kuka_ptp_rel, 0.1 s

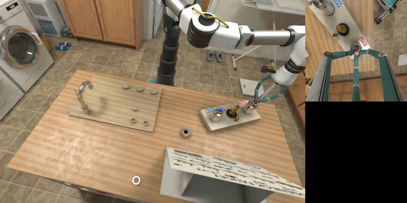R joints 79 8 -79 65 76 -95 -42, 684 7 128, -2 -1 -100, -13 99 -1, 12, tips 0 -14 198, 13 8 199, -6 4 199. Torso joints 428. Base. Camera 756 -696 698, -47 35 -81, 55 84 5

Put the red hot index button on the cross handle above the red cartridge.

PTP_REL {A1 -0.15, A2 -0.02, A3 -0.06, A4 -0.12, A5 -0.11, A6 0.17, A7 -0.10}
GRIP(0.0)
